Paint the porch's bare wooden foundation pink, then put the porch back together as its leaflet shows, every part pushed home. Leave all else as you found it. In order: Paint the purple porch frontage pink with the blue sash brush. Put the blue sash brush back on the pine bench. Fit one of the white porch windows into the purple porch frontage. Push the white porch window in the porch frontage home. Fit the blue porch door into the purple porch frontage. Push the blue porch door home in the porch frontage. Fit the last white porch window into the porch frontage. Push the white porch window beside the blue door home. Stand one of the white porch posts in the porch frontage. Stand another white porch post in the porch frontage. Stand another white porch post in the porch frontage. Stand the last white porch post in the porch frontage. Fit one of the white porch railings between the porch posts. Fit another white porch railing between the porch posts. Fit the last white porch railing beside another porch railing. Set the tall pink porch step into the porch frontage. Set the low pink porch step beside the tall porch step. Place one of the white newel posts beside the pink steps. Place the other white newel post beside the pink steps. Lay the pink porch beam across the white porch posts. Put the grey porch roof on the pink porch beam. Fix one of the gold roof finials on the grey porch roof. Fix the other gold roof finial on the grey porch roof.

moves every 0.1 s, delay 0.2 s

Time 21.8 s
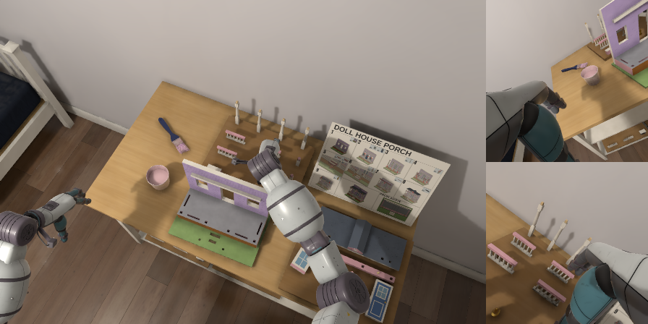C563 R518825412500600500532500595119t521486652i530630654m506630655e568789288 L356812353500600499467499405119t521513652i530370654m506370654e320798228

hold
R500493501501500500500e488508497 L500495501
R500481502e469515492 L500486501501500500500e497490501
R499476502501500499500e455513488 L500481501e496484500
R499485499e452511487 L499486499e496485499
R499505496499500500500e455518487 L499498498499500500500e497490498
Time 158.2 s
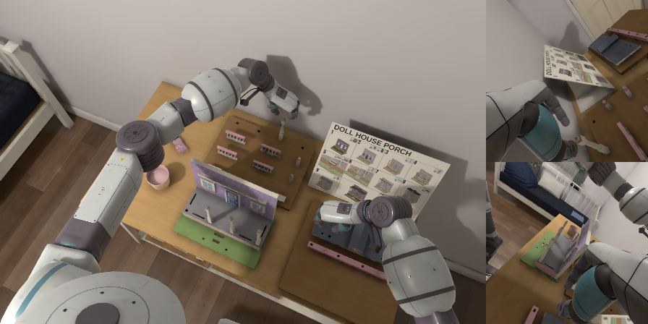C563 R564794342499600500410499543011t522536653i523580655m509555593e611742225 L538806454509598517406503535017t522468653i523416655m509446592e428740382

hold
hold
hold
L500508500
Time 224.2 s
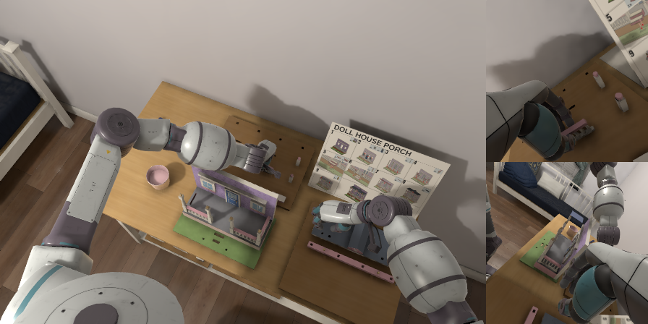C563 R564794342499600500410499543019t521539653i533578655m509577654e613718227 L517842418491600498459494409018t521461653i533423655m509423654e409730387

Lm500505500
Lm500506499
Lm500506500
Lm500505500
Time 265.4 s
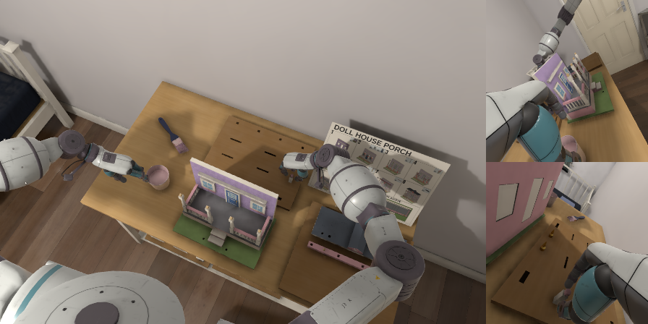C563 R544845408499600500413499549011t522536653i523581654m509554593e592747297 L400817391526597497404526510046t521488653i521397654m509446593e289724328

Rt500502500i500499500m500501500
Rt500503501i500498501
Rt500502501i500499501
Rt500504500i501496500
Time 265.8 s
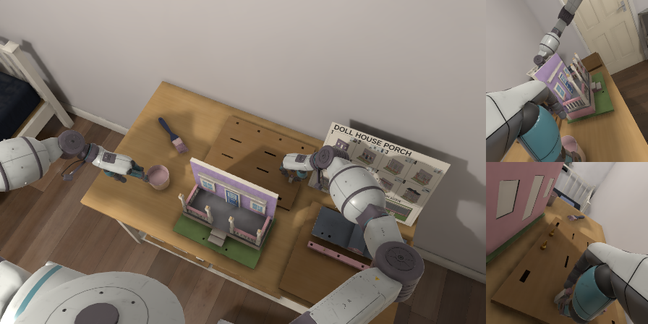C563 R544845408500600500413499549007t522539653i523579654m509554592e592747297 L400817391526597497404526510046t521488653i521397654m509446593e289724328

Rt500506500i501494500
Rt499506500
Ri500495500
Rt500505498i500495498m500499499
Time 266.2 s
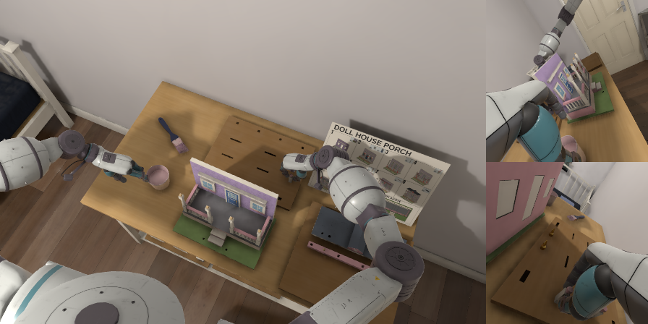C563 R544845408500600500413499549001t522544654i524575655m509555593e592747297 L400817391526597497404526510046t521488653i521397654m509446593e289724328

Rt502511496i502489496m500499496
Rt503517494i503484494
R500499500t502516494m500500496
R500495500t502516494i502484494m500500496
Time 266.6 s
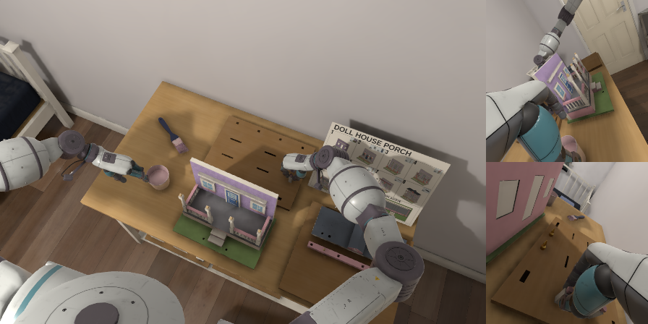C563 R544845408500600500413499549000t521545653i524573655m509554590e592747297 L400817391526597497404526510046t521488653i521397654m509446593e289724328

R500491500m500500496
R500487500t502516495m500500496
R500486499
R501491500m500500496
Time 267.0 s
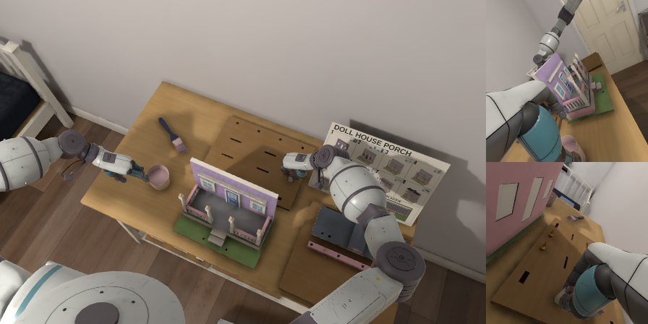C563 R544841408500600500413499549000t521545653i524573654m509554585e593745297 L400817391526597497404526510046t521488653i521397654m509446593e289724328

R500497500
Rm500500497
Rm500501497
R500498500
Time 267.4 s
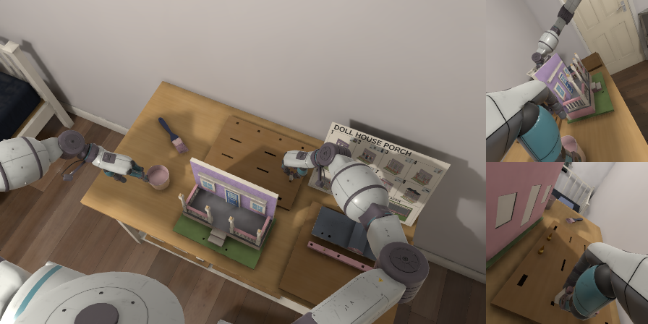C563 R544839408500600500413499549000t521545653i524573654m509554581e593744296 L400817391526597497404526510046t521488653i521397654m509446593e289724328

R497491500
R492482499e503486500
R483469498499501499500
R475460496499502498500
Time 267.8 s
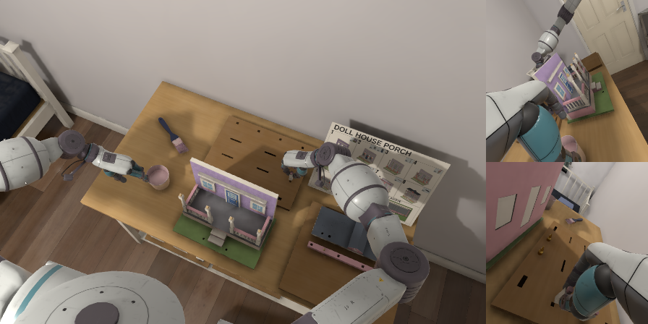C563 R543836408499600500413499549000t521545653i524573654m509555579e594742296 L400817391526597497404526510046t521488653i521397654m509446593e289724328

R470456494499502498500
R469455493499502498500e504468500
R468455492499503499500e502466502
R466455491500503499500e501467502
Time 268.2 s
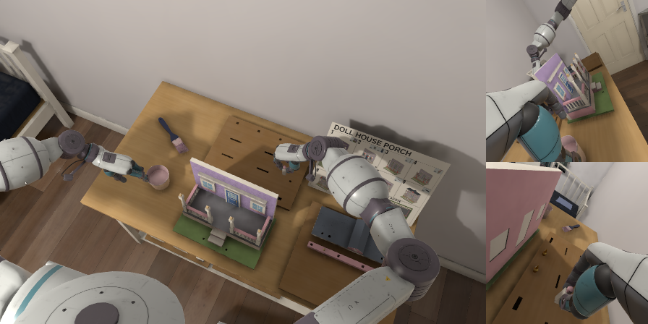C563 R532819406502600499414502552000t521545653i524573654m509555579e596729296 L400817391526597497404526510046t521488653i521397654m509446593e289724328

R465458488499502499500e499470502
R464460487499502498500e497471504
R462459486499503498500e496470504
R461462484499503499500e495471505
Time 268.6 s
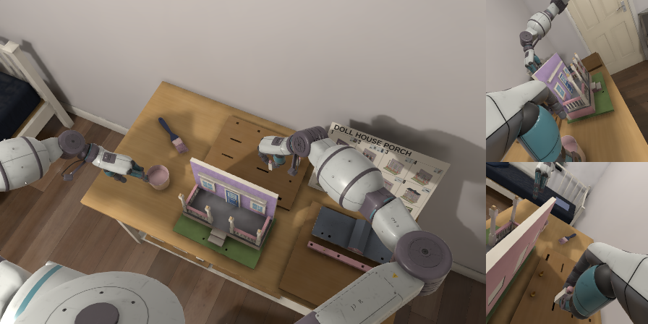C563 R518801401505600499417505555000t521545653i524573654m509555579e596715297 L400817391526597497404526510046t521488653i521397654m509446593e289723328

R460464482499502499500e494472506
R459466480499502499500e492472507
R458469478499502499500
R457473476500502499500
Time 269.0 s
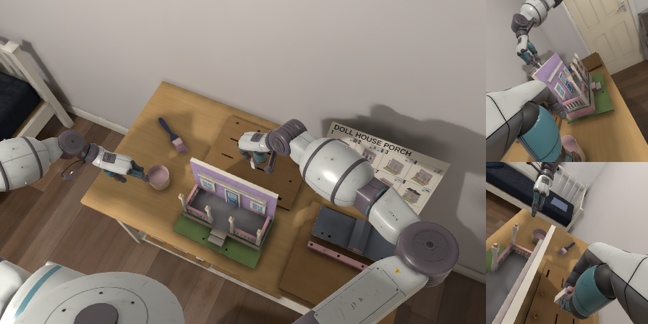C563 R501785394507600498419507558000t521545653i524573654m509555579e593703300 L400817391526597497404526510046t521488653i521397654m509446593e289724328

R456480472500502499500e487476510
R456486469499502499500e486477511
R456495467500502499500e486483513
R458506465e487492515
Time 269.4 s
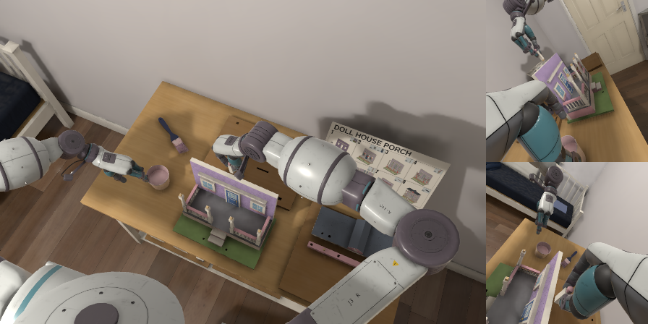C563 R480774381510599497422509562000t521545653i524573654m509555579e588692304 L400817391526597497404526510046t521488653i521397654m509446593e289723328

R463518464500500501500e489501515
R468526466e491509515
R475537468500499502500e494522514
R481544471501498503500e497532513
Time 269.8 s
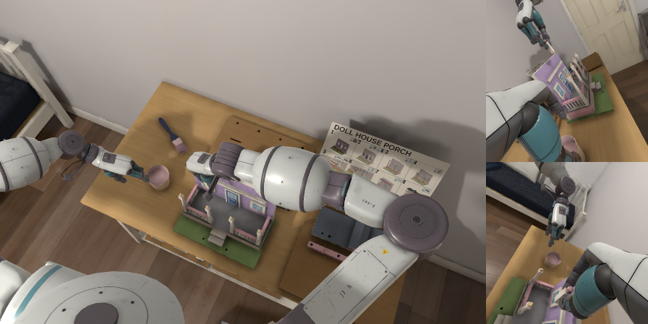C563 R466778368510599497422509562000t521545653i524573654m509555579e582692311 L400817391526597497404526510046t521488653i521397654m509446593e289724328

R487549476501498503500e501540509
R492552479501498503500e503546506
R496552483501498503500t503517494i502485495m500501500e505547500
R499555484501497504500e506551496
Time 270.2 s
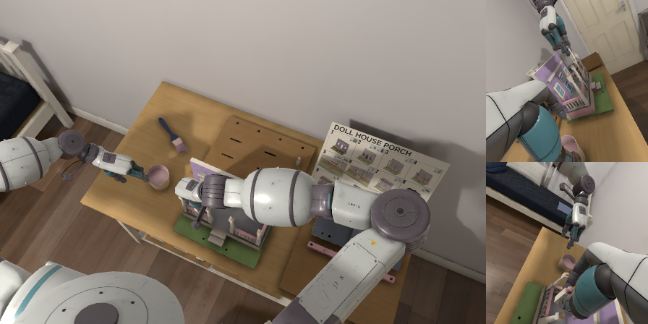C563 R458798356507600498421506561000t521545653i524573654m509555579e582707315 L400817391526597497404526510046t521488653i521397654m509446593e289723328

R502555488501496504500e507549492
R505556490501497504500e507548489
R507554494502497503500e507543487
R507549496502496503500e505537486
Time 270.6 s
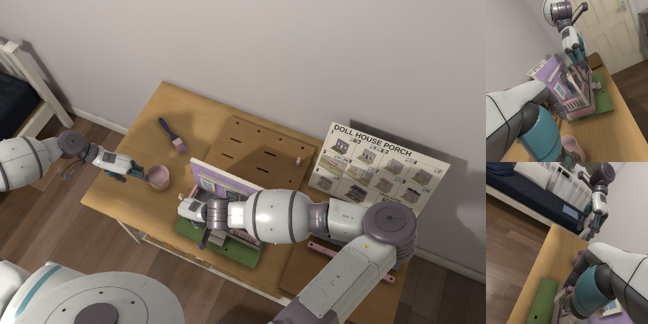C563 R457821350502600500418502557000t521546653i524573655m509556579e584728313 L400817391525597497404526510046t521488653i521397654m509446593e289724328

R507538497501497503500e504526488
R505525499501498503500e504516491
R503512500
R501504500500499501500
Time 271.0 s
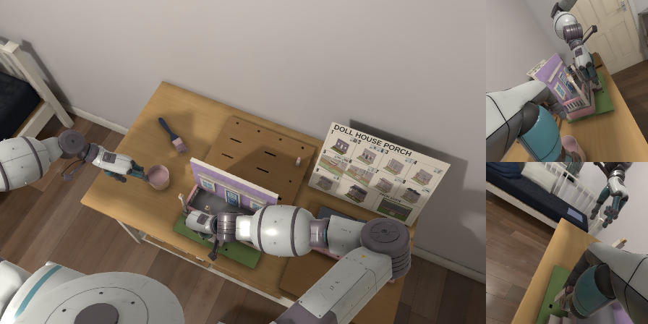C563 R460841349497600502415496553000t521546653i524573655m509556579e586740308 L400817391526597497404526510046t521488653i521397654m509446593e289723328

hold
R499500500500500500500
hold
R500500500
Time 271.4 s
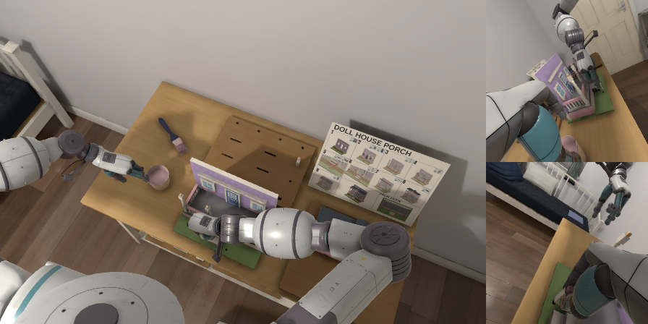C563 R460842349496600502415496552000t521546653i524573655m509556579e586740308 L400817391526597497404526510046t521488653i521397654m509446593e289723328

R501502500501500501500
R501505500501499501500
R501505499
R500504500
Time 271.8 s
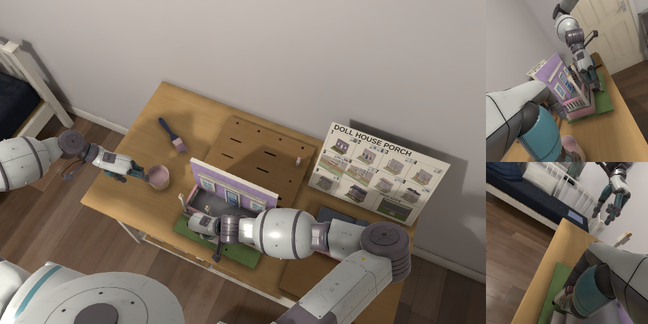C563 R460842349495600503415495552000t521546653i524573655m509556579e586741307 L400817391526597497404526510046t521488653i521397654m509446593e289723328

R500504500
R500503501
R500503501
R500503500
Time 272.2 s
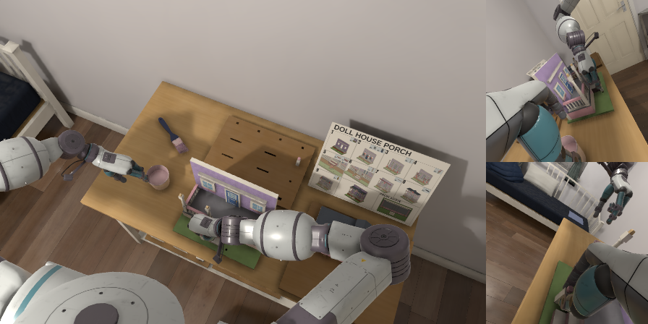C563 R460844349495600503415494552000t521546653i524573655m509556579e586743307 L400817391526597497404526510046t521488653i521397654m509446593e289723328

R500502499500500501500
hold
R500500500t504516495
hold
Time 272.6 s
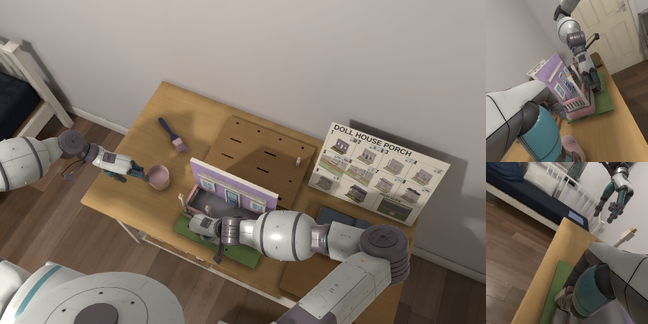C563 R460845349494600503415494552000t521546653i524573655m509556579e586743307 L400817391526597497404526510046t521488653i521397654m509446593e289723328

hold
R500502500
R500503500
R500503500499499500500
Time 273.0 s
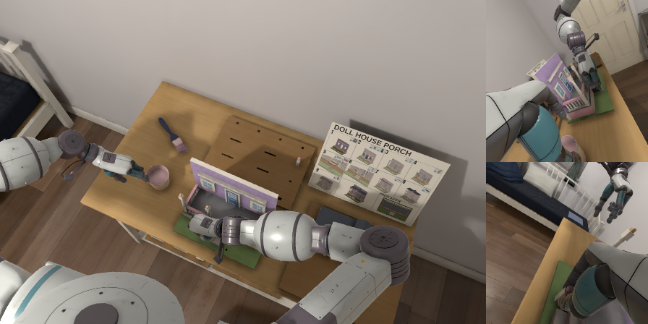C563 R460845349494600503415494552000t522546653i524573655m509556579e586744307 L400817391526597497404526510046t521488653i521397654m509446593e289723328

R500503500t502512496i502488496
Rt501504499i501496499
R500501500t500499500i500501500
hold
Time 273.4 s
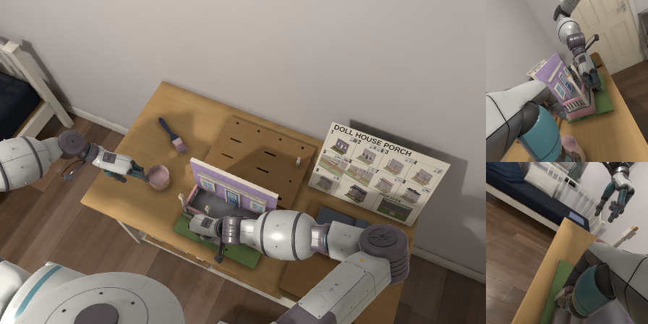C563 R460846349494600502414494551000t522545653i524573655m509556579e586743307 L400817391526597497404526510046t521488653i521397654m509446593e289723328

Rt500499500
Ri500501500
Rt500497500i499503500
Rt500493500i499506500m500498503
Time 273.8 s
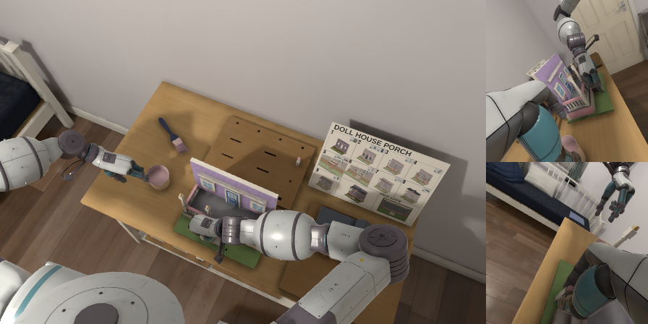C563 R460846349494600502414494551002t522543653i524575655m509556579e586743307 L400817391526597497404526510046t521488653i521397654m509446593e289723328

Rm500499504
Ri500502500m500499509
Ri500499500m500501506
Rm500500504
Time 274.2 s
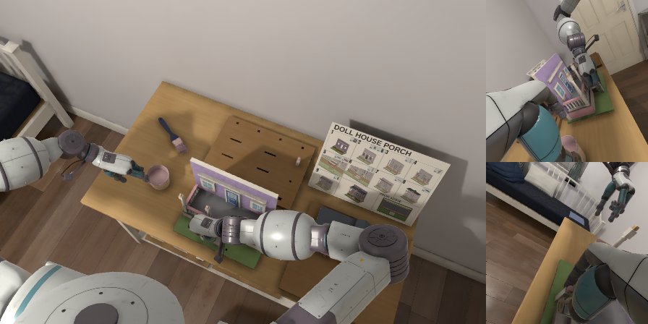C563 R460846349494600502414494551011t522537653i523581655m509555584e586743307 L400817391526597497404526510046t521488653i521397654m509446593e289723328

Rm500500503
Rt499500500
Rm499500503
R500499500m499500503
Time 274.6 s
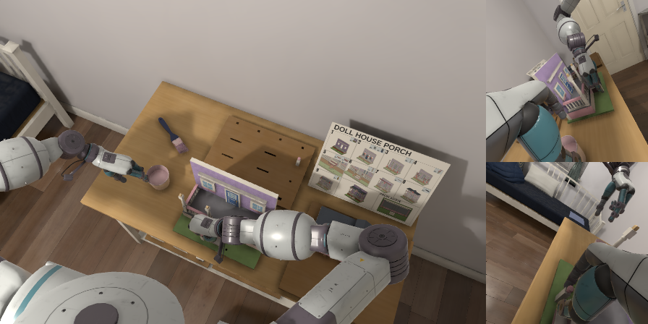C563 R460846349494600502414494551010t522537653i523579655m509555589e586743307 L400817391526597497404526510046t521488653i521397654m509446593e289723328

R500492500
R500485500m500500502
R500480499
R500476499500501499500
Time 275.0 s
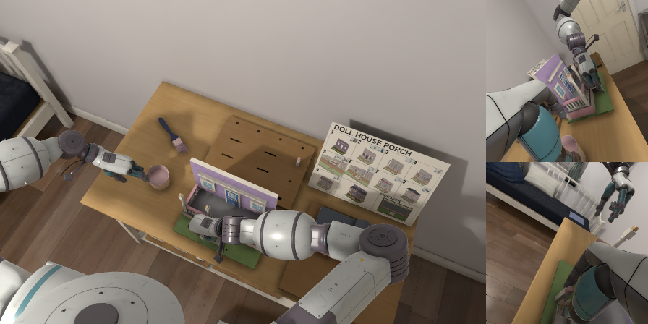C563 R460844349494600502414494551010t521537653i523579655m508554592e586741307 L400817391526597497404526510046t521488653i521397654m509446593e289723328

R499468501500504497500e502480504
R497459502499506496500e499474507
R496452504499508495500e497469509
R497446506500509494500e495464510
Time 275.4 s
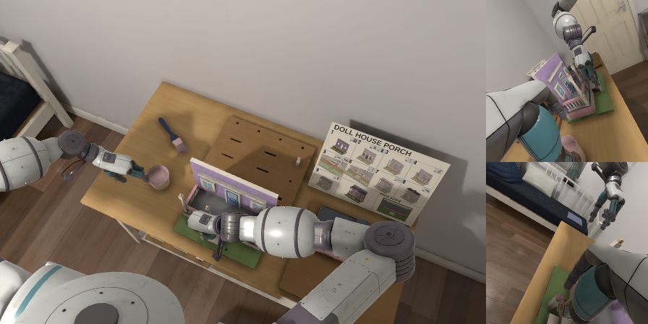C563 R460832349497600502416496554010t521537653i523579655m508554593e587733308 L400817391526597497404526510046t521488653i521397654m509446593e289724328

R499446509500510494500e494462510
R503446512500510495500t500498500i500502500e495460507
R509448517500511495500t500496500i499505500e497459503
R514451520500512495500e499461499
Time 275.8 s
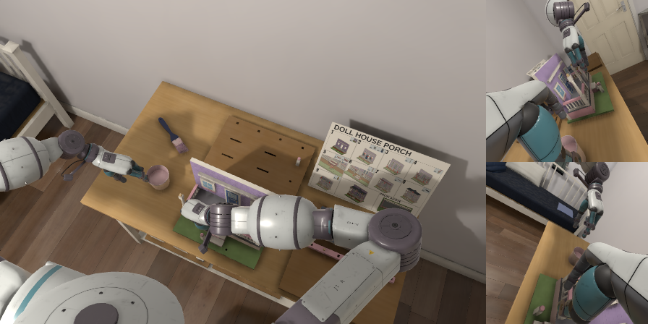C563 R460809352505600502424502565010t521537653i523579655m508554593e585717312 L400817391526597497404526510046t521488653i521397654m509446593e289724328

R521456525501514496500e501465493
R528462529501515496500e504470489
R534471532501515497500e507478486
R538479534502515498500e509486485
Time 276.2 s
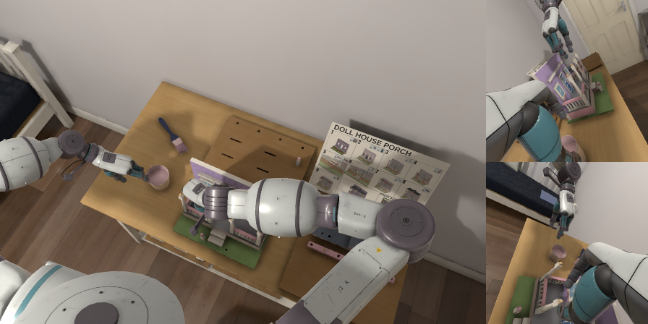C563 R468789361511599501439506579016t521533653i523584655m508555593e586702309 L400817391526597497404526510046t521488653i521397654m509446593e289723328

R541487535502515498500e510493485
R543493535502514498500e509498487
R543500534503514499500e509503488
R544505533503514500500e509507489
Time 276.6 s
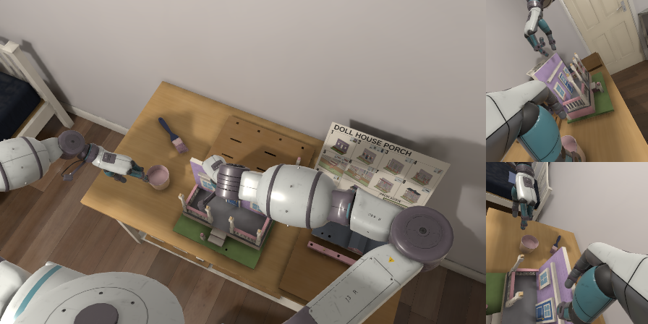C563 R484781376514599500457506590016t521533653i523584655m508555593e591698302 L400817391526597497404526510046t521488653i521397654m509446593e289723328

R544509533502514500500e508509491
R544514532502514500500e506511494
R543518532502514500500e505514495
R543520531502513501500e504515496
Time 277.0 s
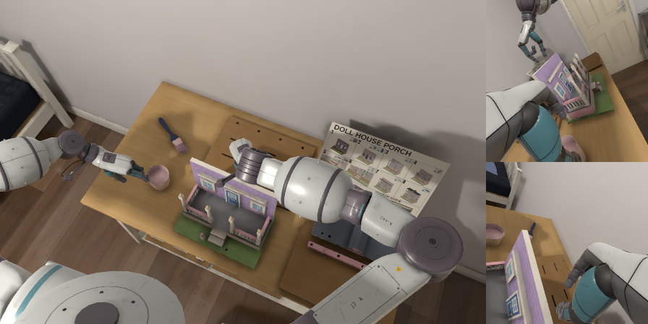C563 R506784392514599500480503598016t521533653i523584655m508555593e594702298 L400817391526597497404526510046t521488653i521397654m509446593e289724328

R542522530503513501500e503515498
R541527529503513501500e502518501
R539529528502514502500e500519503
R539529528502514502500e499519504
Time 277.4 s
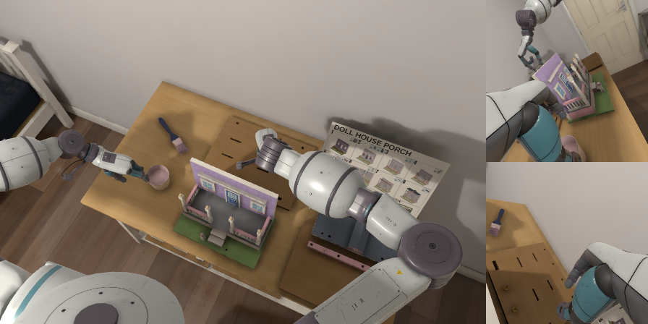C563 R524794405511599500500500600016t521533653i523584655m508555593e595709297 L400817391525597497404526510046t521488653i521397654m509446593e289724328

R537533526502514502500e497521506
R535537525502514502500e496524508
R534538524502514502500e495524509
R532541522502515503500e493526510
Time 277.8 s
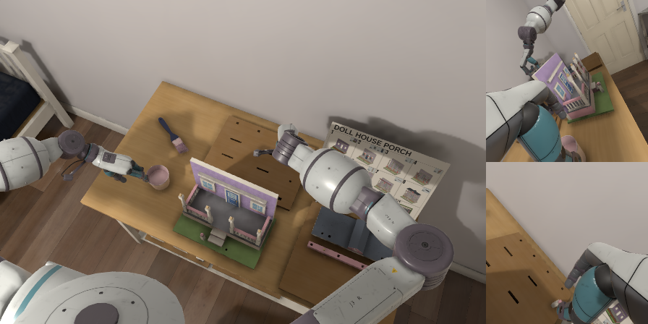C563 R538805415508600499518500598016t521533653i523584655m508555593e594717300 L400817391525597497404526510046t521488653i521397654m509446593e289724328

R527543519502515503500e491527511
R520541515502514503500e490526511
R512536508501512503500e492523508
R504524504501508502500e494516505
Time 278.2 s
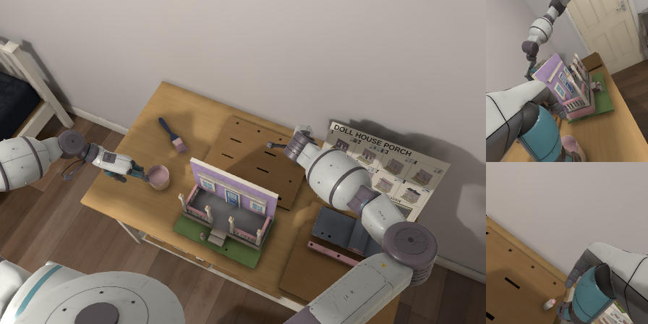C563 R551822424503600499539500592016t521533653i523584655m508555593e591728305 L400817392525597497404526510046t521488653i521397654m509446593e289724328

R500511502
R499504500501501500500
hold
hold
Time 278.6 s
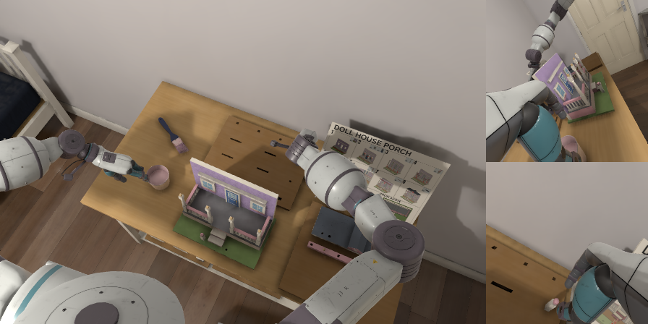C563 R553830426500600500548500587016t521533653i523584655m508555593e589732306 L400817391526597497404526510046t521488653i521397654m509446593e289723328

R500510500
R500519500500501500500
R499526499500502500500
R499525501t500503500i500498500e494513506
